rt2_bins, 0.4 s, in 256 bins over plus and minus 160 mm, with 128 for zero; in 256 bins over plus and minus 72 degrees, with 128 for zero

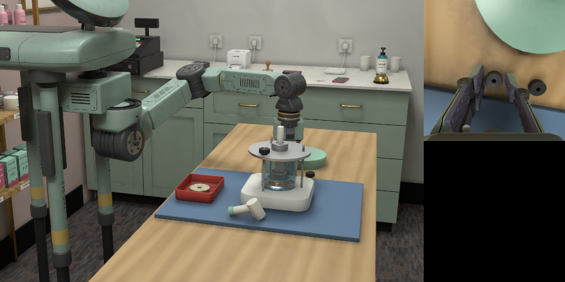R 672 178 21, 0 1 -100, 98 20 0, 33. Base. Camera 879 -1408 564, -25 93 -28, 96 26 0

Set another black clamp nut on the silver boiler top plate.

0 128 128 128 128 128 128 224 128 128 128
